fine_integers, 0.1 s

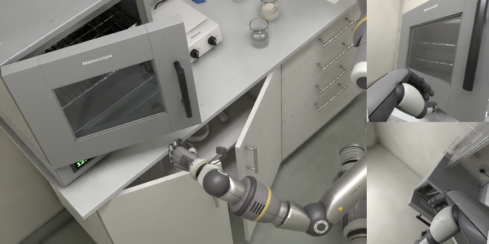R 372 -265 1478, 27 96 3, 96 -27 -9, 81, tips 13 -10 103, 18 89 104, 3 90 105, -11 90 102, -24 88 86. L 744 174 1133, 12 -85 -51, -93 9 -36, 11, tips 13 -28 104, 18 -51 105, 3 -51 105, -10 -52 102, -23 -53 92. Camera 486 1172 2532, 15 -60 -78, -99 -7 -13
37249,-26507,147809,-14154,-9779,-13567,8060,1252,-1034,10329,1776,8898,10428,330,8962,10528,-1056,8989,10218,-2367,8784,8576,74350,17354,113343,14180,-19121,11921,1081,1265,-2753,10444,1761,-5085,10519,346,-5104,10547,-1047,-5175,10226,-2324,-5347,9190

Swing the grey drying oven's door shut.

37245,-26530,147806,-14147,-9782,-13564,8060,1252,-1034,10329,1776,8898,10428,330,8961,10528,-1056,8989,10218,-2367,8783,8577,77161,13613,111121,13740,-19630,11708,1081,1272,-2701,10471,1760,-5094,10571,347,-5098,10549,-1050,-5203,10230,-2332,-5341,9192
